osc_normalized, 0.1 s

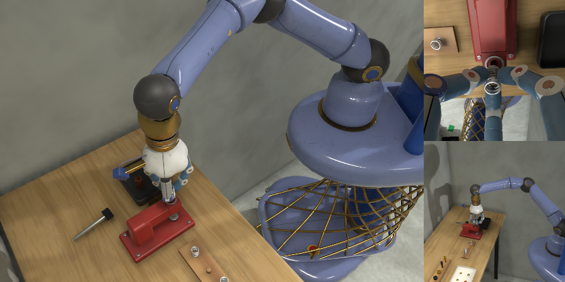R 562 254 134, 1 0 -100, -6 -100 0, 12, tips 0 -15 146, 11 6 146, -14 7 146. Camera 526 709 771, -8 -67 -74, -99 12 0

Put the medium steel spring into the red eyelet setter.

[0.007, -0.001, -0.021, 0.000, 0.000, 0.000, 1.00, 0.000, 0.000, 0.000, 0.000, 0.000, 0.000, 0.000, 0.000, 0.000]
